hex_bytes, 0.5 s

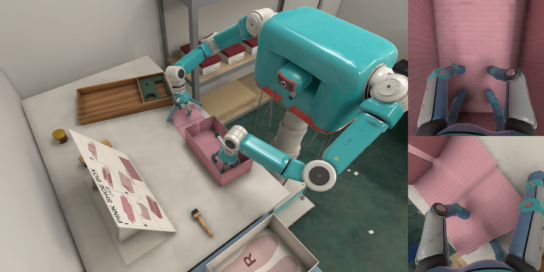R -92 912 938, 18 95 -26, -56 32 76, 32, tips 0 -22 111, 97 0 108, 0 23 111, -96 0 109. L 82 907 643, -13 97 19, 23 -16 96, 55, tips 0 34 123, 34 0 123, 0 -35 123, -34 0 123. Base. Camera 927, 0 75 66, 100 0 0

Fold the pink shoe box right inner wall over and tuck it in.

83948062777E7FA802C058008008008008008008008047F980080080080080080080080080086C80080080080080080080080D800800800800800800800
